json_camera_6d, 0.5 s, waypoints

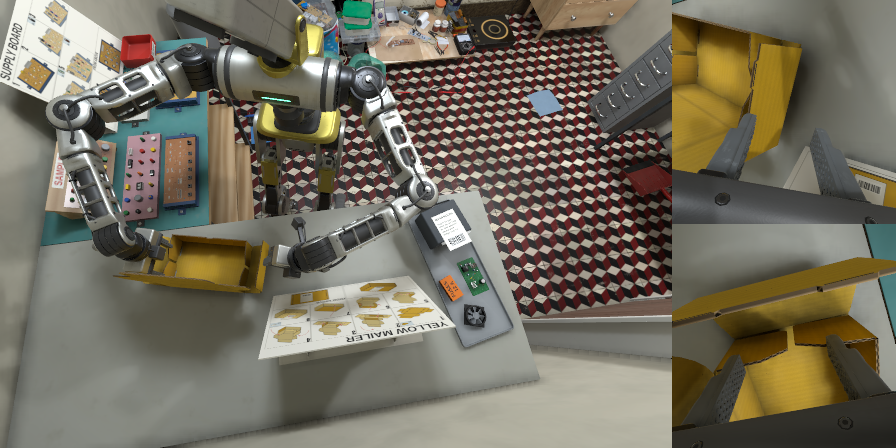R -492 102 853, -3 33 94, 9 -94 33, 75. L -159 108 808, -58 22 78, 81 25 53, 51. Base. Camera 935, 3 -32 -95
{"right": {"position": [-0.492, 0.102, 0.853], "rotation": [-0.996, -0.094, -0.001, 0.088, -0.940, 0.330], "gripper": 0.075}, "left": {"position": [-0.159, 0.108, 0.808], "rotation": [0.085, -0.943, 0.323, 0.809, 0.254, 0.530], "gripper": 0.051}, "base": [0.000, 0.000, 0.000]}

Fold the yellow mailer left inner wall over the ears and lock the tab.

{"right": {"position": [-0.493, 0.103, 0.861], "rotation": [-0.996, -0.093, -0.002, 0.088, -0.944, 0.319], "gripper": 0.075}, "left": {"position": [-0.179, 0.122, 0.856], "rotation": [0.086, -0.943, 0.323, 0.767, 0.269, 0.582], "gripper": 0.051}, "base": [0.000, 0.000, 0.000]}
